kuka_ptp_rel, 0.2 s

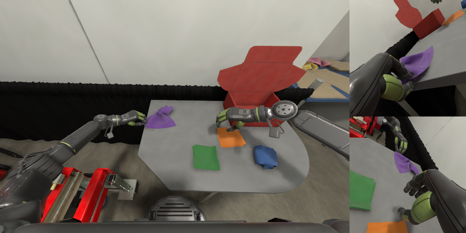R joints 48 73 -55 108 115 -47 -50, 437 -237 909, 11 24 -96, 40 88 26, 35, tips 15 22 124, 21 72 125, 4 72 125, -13 73 122, -28 75 109. L joints 42 43 -55 60 142 -52 -98, 558 195 789, 23 -54 -81, -34 73 -59, 0, tips 16 -44 121, 20 -56 125, 4 -58 124, -13 -54 122, -28 -56 109. Torso joints 392. Base. Head 0 48. Camera 101 -1 1360, 67 0 -74, 0 -100 0

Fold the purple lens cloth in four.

R: GRIP(35.2)
L: PTP_REL {A1 0.00, A2 0.09, A3 0.00, A4 0.19, A5 -0.03, A6 0.08, A7 0.11}
L: SET_thumb({thumb_x 0.7, thumb_y -1.1, thumb_z 0.2})
L: SET_index({index_x 0.3, index_y 1.1, index_z 0.1})
L: SET_little({little_x -0.1, little_y 1.6, little_z 0.0})
